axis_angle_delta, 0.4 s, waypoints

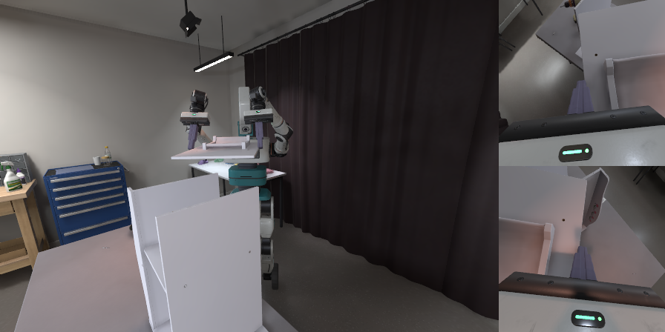R 652 -163 590, 49 -4 -87, 0 -100 5, 0. L 645 149 591, 48 7 -87, 6 -100 -5, 0. Base. Camera 1540 224 703, -97 -14 -22, -13 99 -3

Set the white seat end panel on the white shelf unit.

right position: -0.6 2.4 0.5; rotation: 0.72 -0.13 0.68 4.0
left position: -0.4 -2.3 0.6; rotation: -0.68 -0.21 -0.70 3.9
base: 4.8 0.0 0.0
